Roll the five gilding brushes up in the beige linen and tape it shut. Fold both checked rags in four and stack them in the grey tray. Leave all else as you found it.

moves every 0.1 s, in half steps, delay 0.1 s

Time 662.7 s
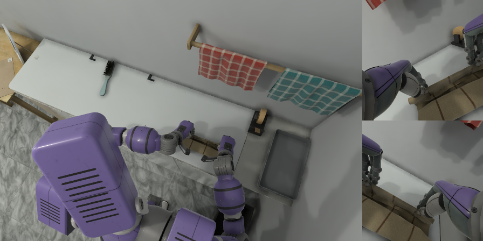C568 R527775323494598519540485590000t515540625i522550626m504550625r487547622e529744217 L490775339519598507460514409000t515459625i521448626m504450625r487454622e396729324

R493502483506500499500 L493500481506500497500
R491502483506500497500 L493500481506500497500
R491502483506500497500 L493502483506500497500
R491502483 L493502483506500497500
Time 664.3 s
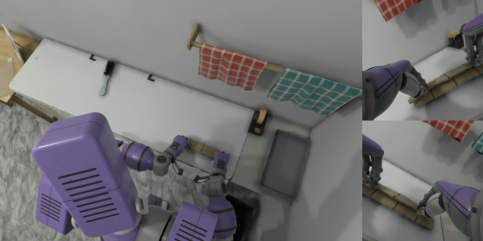C568 R520778309499595532538471588000t515540625i522550626m504550625r487547622e520743197 L484778325524595520461529412000t515459625i521448626m504450625r487454622e390735317

R497506492 L497506492502500500500
R499502496502500500500
L500500498
hold
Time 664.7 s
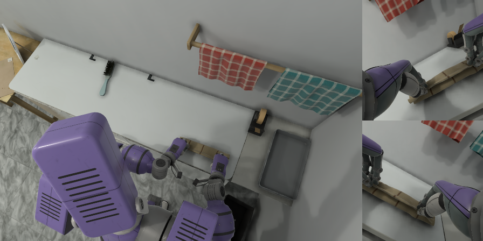C568 R520779307500594534538469587000t515540625i522550626m504550625r487547622e518743194 L483780323525594522462530413000t515459625i521448626m504450625r487454622e390736315

hold
hold
hold
hold
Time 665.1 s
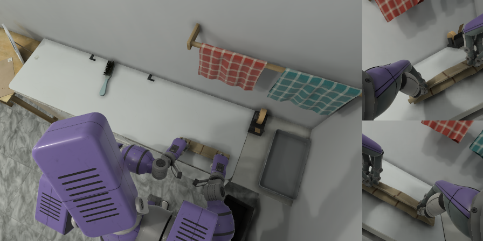C568 R520779307500594534538469587000t515540625i522550626m504550625r487547622e518743194 L483780323525594522462530413000t515459625i521448626m504450625r487454622e390736315

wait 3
R498502498 L500502498502500500500
R497504494502502498500 L499502494504500499500
R494504491504502497500 L496504490504500497500
R494504489 L496504489506502497500
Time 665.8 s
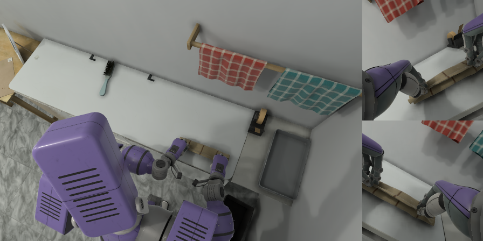C568 R519780307500594535538468587000t515540625i522550626m504550625r487547622e517743194 L483780323525594523462532413000t515459625i521448626m504450625r487454622e390737315

R494506487504500499500 L496506487506502497500e499502496
R494506489506500497500 L496506489506500497500
R494508489506500497500 L496506489
R496508489 L494508489504500499500
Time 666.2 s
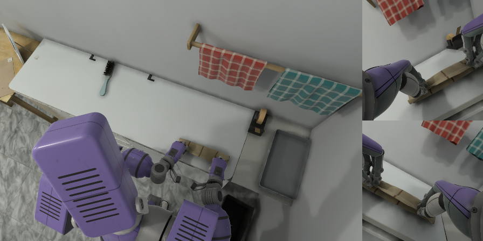C568 R518781304502593538538465585000t515540625i522550626m504550625r487547622e513742190 L483781320528592527462536415000t515459625i521448626m504450625r487454622e389738314

R496510489504500497500 L494508489506500499500
R496510489506500497500 L494510489506500497500
R494510489 L496510489504500497500
R494510491504500499500 L496510490504500497500
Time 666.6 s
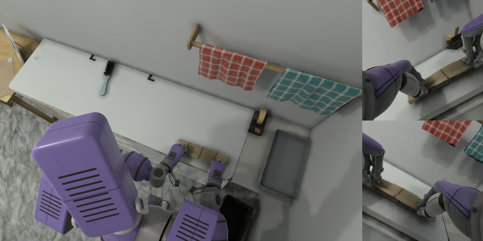C568 R517783302504591541537461584000t515540625i522550626m504550625r487547622e508741186 L481783318529591530462540417000t515459625i521448626m504450625r487454622e388740311

R496510490506500497500 L496510490504500497500
R496510490506500497500 L494510491504500499500
R497508492 L497510492504500499500
R497506496502500500500 L499508496504500499500
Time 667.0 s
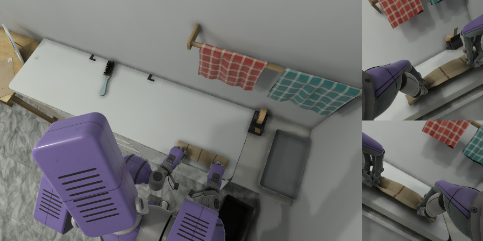C568 R516785300505590544537457583000t515540625i522550625m504550625r487547622e504741184 L480785316530590533463543418000t515459625i521448626m504450625r487454622e388740309

hold
R500502500
hold
hold
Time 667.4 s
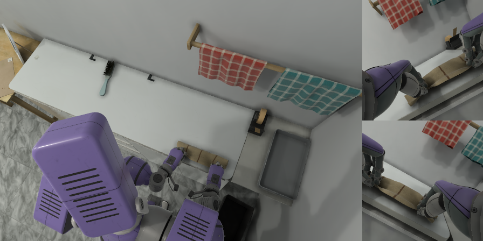C568 R516786300505589545536457582000t515540625i522550625m504550625r487547622e503741184 L480786315530589534463544418000t515459625i521448626m504450625r487454622e388741309

hold
hold
hold
hold
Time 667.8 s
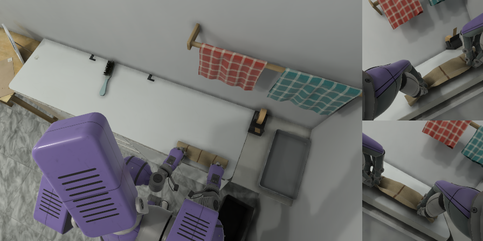C568 R516786300505589545537457582000t515540625i522550625m504550625r487547622e503741184 L480786315530589534463544418000t515459625i521448626m504450625r487454622e388741309

hold
hold
hold
hold
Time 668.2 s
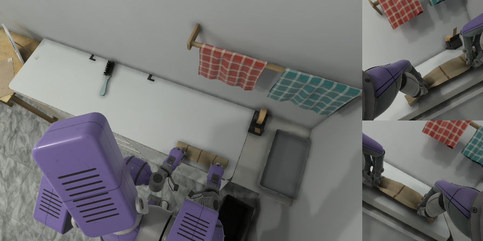C568 R516786300505589545536457582000t515540625i522550625m504550625r487547622e503741184 L480786315530589534463544418000t515459625i521448626m504450625r487454622e388741309

hold
hold
hold
hold
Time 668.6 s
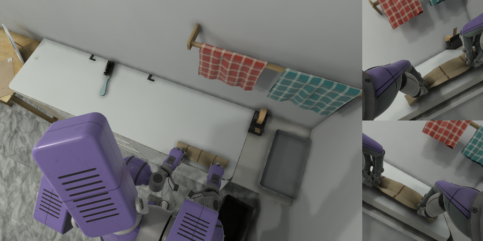C568 R516786300505589545536457582000t515540625i522550625m504550625r487547622e503741184 L480786315530589534463544418000t515459625i521448626m504450625r487454622e388741309

hold
hold
hold
hold
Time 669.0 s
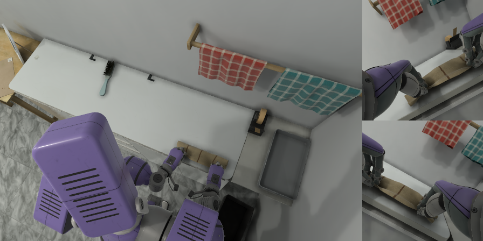C568 R516786300505589545536457582000t515540625i522550625m504550625r487547622e503741184 L480786315530589534463544418000t515459625i521448626m504450625r487454622e388741309

hold
hold
hold
hold
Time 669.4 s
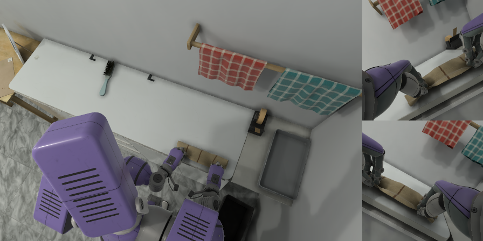C568 R516786300505589545536457582000t515540625i522550625m504550625r487547622e503741184 L480786315530589534463544418000t515459625i521448626m504450625r487454622e388741309

hold
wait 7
R500500498t501515495i498492497m500498499r500502500 L498500498t501486495i499510496m501502498r500498500
R499500496502500500500t501505497i499501500m500504500r500508500 L497500496t501496498i499502499m500496500r500492500
R499498496t500495499i499509500m500511501r500509500 L497500496t500506500i500492500m500490500r499483502
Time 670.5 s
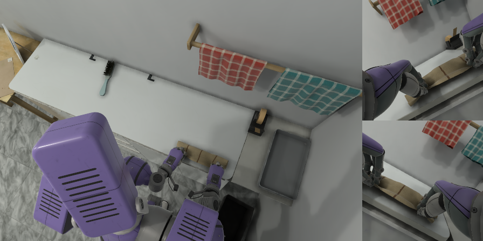C568 R516786299505589545536456582000t514539625i522550626m504551625r487549621e502741184 L480786315530589534463544418000t515459625i522447626m504449625r487451622e388741308

R499498496t501492499i499511500m500511500r500513501 L497498496500498498500t500510500i499490499m500489500r500489500
Rt501491500i499515500m500509500r500509500 L497498496t501511500i500489499m500491500r500492499
R500500498t500495500i500507500m500504500r500506500 Lt500506500i500495500m500496500
Rm500501500 L500500498i500499500
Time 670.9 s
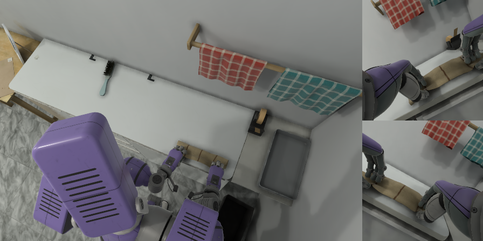C568 R516786298505589545536456582017t515531624i521564626m504562625r487562622e502740183 L480785314531589534464544418017t515469624i521437625m504438625r487438621e387741308

hold
R500498500 Lt500499500
hold
Ri500499500
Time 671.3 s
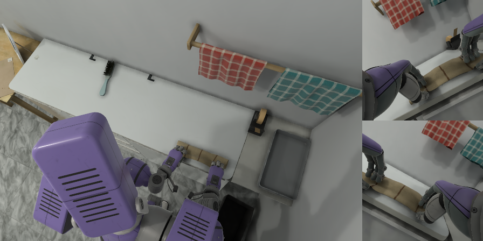C568 R515785298505589545536456582016t515531624i521563626m504562625r487562622e502740183 L480785314531589534464544418016t515469624i521437625m504438625r487437621e387741308

hold
R500500498 L500498500
R497496496 L498496498
R497490494e507494493 L497492496
R499486494500500502500 L495486495498500502500
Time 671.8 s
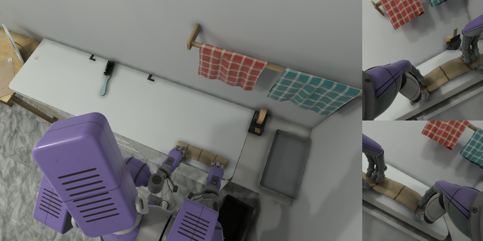C568 R515784298505589545537456582016t515531624i521562626m504562625r487562622e502740182 L479784314531589534464544418016t515468624i521437625m504438625r487437621e387741308

R499484492 L495482495e499492508
R501480494498500500500 L495480497498500500500e500492510
R501480496496500501500 L498482498496502501500
R502480498496500503500 L498482498
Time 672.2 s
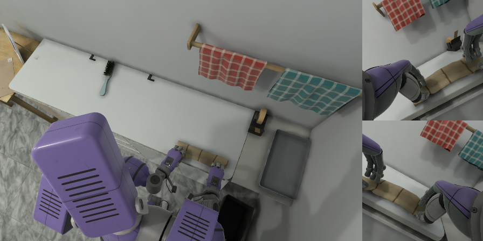C568 R515781296504589545537457582016t515531624i521562626m504562625r487562622e504738181 L478781313530590533463543417016t515468624i521437625m504438625r487437621e387740309

R504482497 L496480501498500502500
R504486499498500500500 L496486503498498502500
R502490500 L500490502498500500500
L500496500498500500500
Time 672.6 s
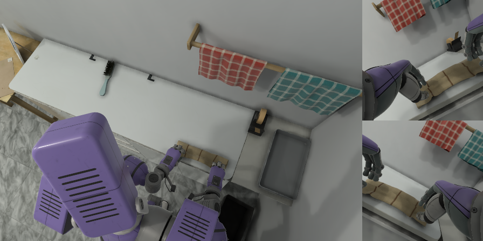C568 R516777296504590543537459583016t515531624i521562626m504562625r487562622e508737180 L478777313529591531463541417016t515468624i521437625m504438625r487437621e386740310

hold
hold
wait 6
R498498502496500503500t500496500i500504500m500504500r500505500 L504498501498500500500t500505500i500496500m500496500r500495500
R495496507495500505500t500491500i500510500m500510500r500510500 L506496501494500501500t500510500i500490500m500490500r500490500
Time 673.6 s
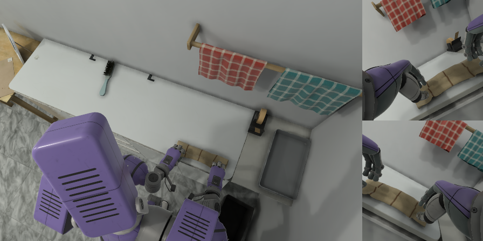C568 R516777296504590543537459583016t515531624i521562626m504562625r487562622e508737180 L478777313529591531463540416016t515468624i521437625m504438625r487437621e386739310

R494494511491500506500t500487500i500514500m500514500r500514500 L511494502488500502500t500514500i500487500m500486500r501488500
R492492514489500508500 L513492504486502502500i500490500r500490500
R490492514488498510500t500494500 L515492504484502503500
R492494514486498511500 L515492504484500503500
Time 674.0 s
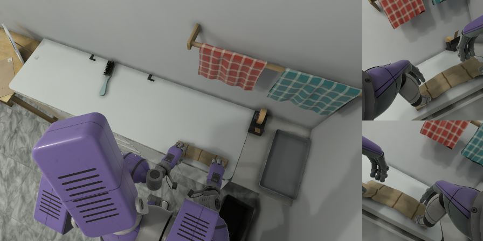C568 R514776298498593536539467586042t515519624i521576626m504576625r487577622e514739186 L480776313527594522462532413043t515482624i521424625m504424625r487424621e388739312

R492492514486498511500 L517492503484500503500
R490492514486498511500 L517492503482502503500e515490516
R491494516484500513500 L513494506480502503500e511486518
R493494517482500515500 L514494508476500504500
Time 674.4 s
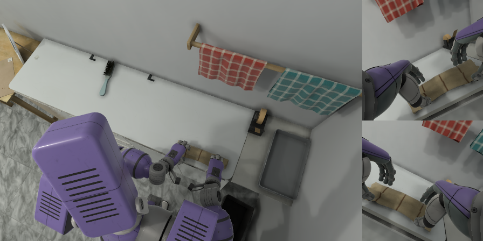C568 R511774301490596525540481589045t515517624i521577626m504577625r487577622e520741194 L484774313525596509460519410045t515483624i521423625m504423625r487423621e391737315

R496496515480498516500 L512496508476500504500
R500498512478498516500 L512496508474502504500
R502500514478498514500 L508500511475502506500
R505502515476500512500 L506504513477500508500
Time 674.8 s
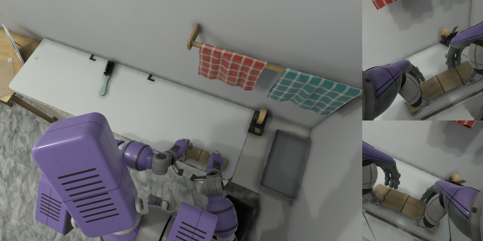C568 R510774303478597510541499591045t515517624i521577626m504577625r487577622e526743205 L486774315522597491459501409045t515483624i521423625m504423625r487423621e393735318

R506506513476500512500 L506506513475500510500
R506510511477500510500 L506508511475500510500
R503512506481500507500 L501512506481500509500e510490512
R500512500485500507500 L498514498487500506500
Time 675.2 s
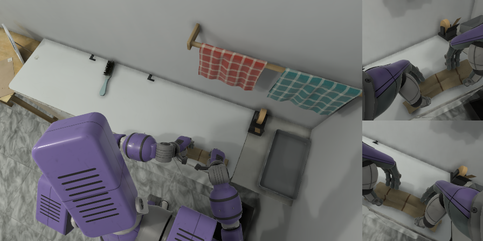C568 R511775305471595493540519590045t515517624i521577626m504577625r487577622e529744215 L487775316515595473460481410045t515483624i521423625m504423625r487423621e395733320

R497512494491500506500 L497514494490500504500
R494514491494500503500 L496514490494500503500
R494512489 L494512489
R496510487 L494510487
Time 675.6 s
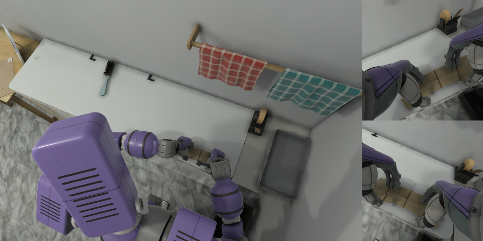C568 R510778304467594487539526588045t515517624i521577626m504577625r487577622e529745216 L486778315512594468461475412045t515483624i521423625m504423625r487423621e395733320

R495510485 L494510487
R494510487 L494510487
R494508487 L494508487
R494508487 L493508485498500500500
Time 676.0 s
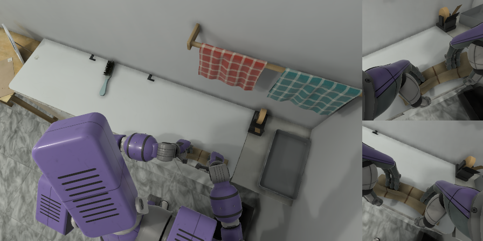C568 R509780301468594487540526588045t515517624i521577626m504577625r487577622e528744213 L485780312512594468461475412045t515483624i521423625m504423625r487423621e394734319

R496508489498500500500 L494506487
R496506490m500500501 L497506492m500500501
R497504494 L497504496
hold
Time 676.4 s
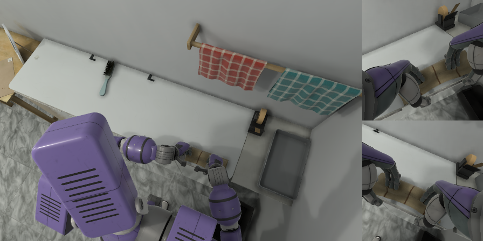C568 R508781299468594487540526588044t515517624i521577626m504576625r487577622e527744210 L484781310512594468461475412045t515483624i521423625m504424625r487423621e393735317

L500504498
hold
Lm500499501
Rm500501500
R500502498 L499504496
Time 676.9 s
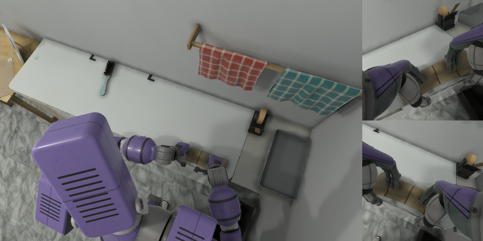C568 R508781298468594487540526588044t515517624i521577626m504576625r487577622e527744210 L484781309512594468461475412045t515483624i521423625m504424625r487423621e393735317

R499502496 L499506494
R497502492 L496508490
R496504490m500501500 L496508490
R496506490 L496508490
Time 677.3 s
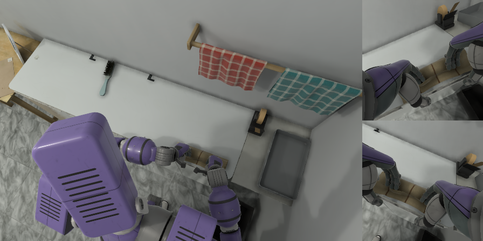C568 R507782297468594487540526588045t515517624i521577626m504577625r487577622e527744208 L483782308512594468461475412045t515483624i521423625m504424626r487423621e393736317

R497506492 L496510490m499499500
R496508490 L494512489m499499500
R494510489 L494512489
R494510491 L494512489
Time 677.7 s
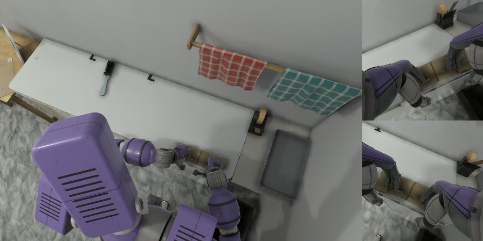C568 R507783295468594487540526588045t515517624i521577626m504577625r487577622e527743207 L482783306513594468461475411045t515483624i521423625m504423626r487423621e392736316

R497506492m500499500 L494514487
R496504490 L493516485
R496504489 L493516485
R496502490e506492489 L496512487m500498500
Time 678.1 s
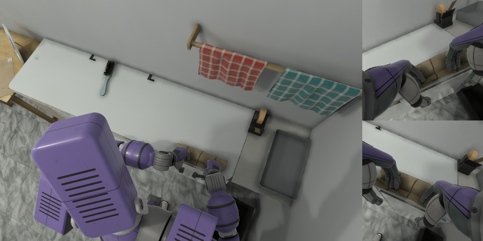C568 R506784293468594487540526588044t515517624i521577626m504576625r487577622e526743204 L481785303512594468461475411045t515483624i521423625m503423626r487423621e391738314

R496500490e507492491 L496502490
R494502491 L496500490m501500500
R497502492 L497502492
Lm500501500
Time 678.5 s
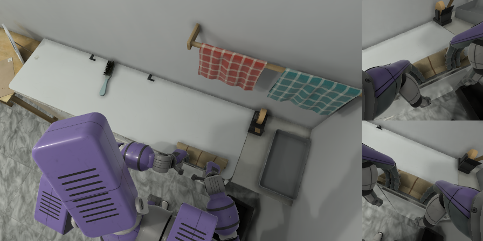C568 R505785291467594487539526588044t515517624i521577626m504576625r487577622e526742202 L480785302512594467461474412045t515483624i521423625m504423625r487423621e391738313

hold
R500500500500498500500
hold
hold
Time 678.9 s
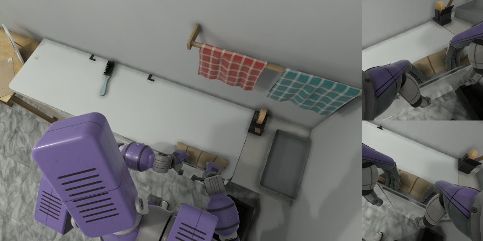C568 R505785291468594486539526588044t515517624i521577626m504576625r487577622e527742202 L480785301512594467461474412045t515483624i521423625m504423625r487423621e391738313

hold
R499494496504502499500 L497492496502500500500e499496506
R499486494506502497500 L495482495506500497500
R503478491509500494500 L491474495510500496500
R507472493513500492500 L486470500513500496500
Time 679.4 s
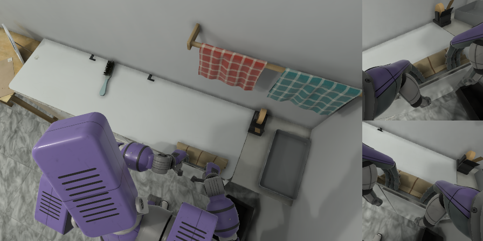C568 R505782290469595490540523589044t515517624i521577626m504576625r487577622e527740199 L480782301513594470460477411045t515483624i521423625m504423625r487423621e390737314

R517472493513500492500 L481472509514500498500
R527476491511500492500 L476476514514500498500
R531484493509500492500 L474484517512502498500
R533490492509498492500 L471492519512502500500
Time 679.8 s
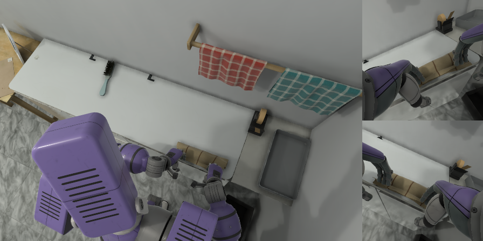C568 R509777288475597498541512590044t515517624i521577626m504576625r487577622e529736193 L475777304516597480460488409045t515483624i521423625m504423625r487423621e385736315

R535496492509498492500 L470496524512500500500e469482509
R537500494507500493500 L472500523510500500500
R540502495507502493500 L472502525510500500500
R538502495507500493500 L474502525508500499500
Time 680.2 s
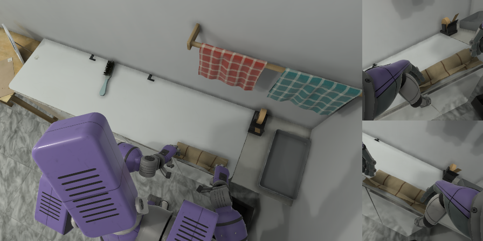C568 R518776287480598504541504591044t515517624i521577626m504576625r487577622e532731188 L469776309516598488459496409045t515483624i521423625m504423625r487423621e378732316

R530504495 L477502520506500499500
R520504497502500498500 L484502513
R510502500502500498500 L491502508502500502500
hold
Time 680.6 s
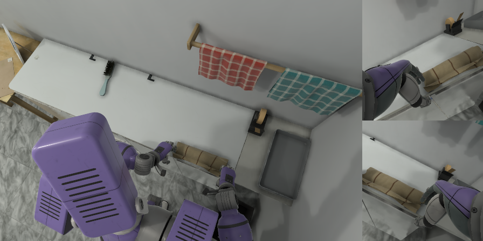C568 R523777287483598507541501591044t515517624i521577626m504576625r487577622e533728186 L465776313516598492459499409045t515483624i521423625m504423625r487423621e374730316

hold
R500500500
Li500499500
Lt516494501i501489500m500495501r500499500
Lt541472493i502467495m500479503r500487501
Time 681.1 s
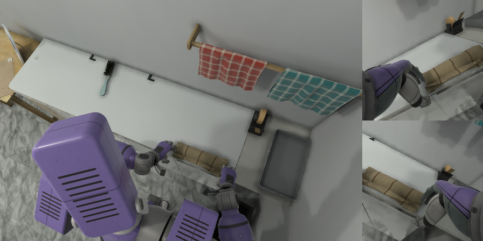C568 R524777287484598507541500591044t515517624i521577626m504576625r487577622e533728186 L464776313515599493459500409045t515483624i521423625m504423625r487423621e374730316

Lt552451477i504446482m500455498r498463497
Lt536436461i504452477m500441484r496445485
Lt497435455i503473482m501453480r496453480
Lt485458469i502489490r498476485
